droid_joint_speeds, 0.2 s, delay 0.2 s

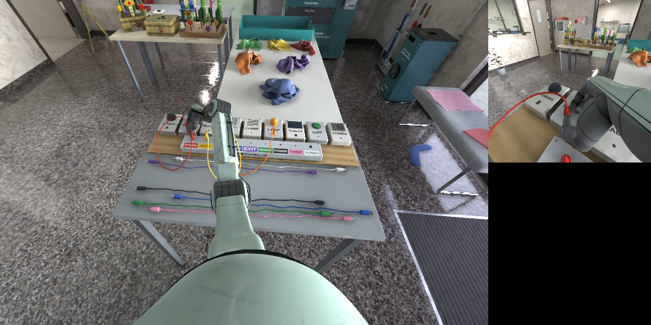R joints -14 46 59 32 -65 7, 798 343 49, -14 57 -81, 96 28 3, 1, tips 25 41 128, 25 68 131, 8 54 76, -14 52 67. Torso joints 503. Base. Camera 103 6 678, 63 7 -77, 11 -99 0

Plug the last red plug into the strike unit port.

[0.00, 0.00, 0.00, 0.00, 0.00, 0.00, 1.00, 0.000, 0.000, 0.000, 0.000, 0.000, 0.000, 0.000, 0.000, 0.000, 0.000, 0.000, 0.000, 0.000, 0.000, 0.000, 0.00]
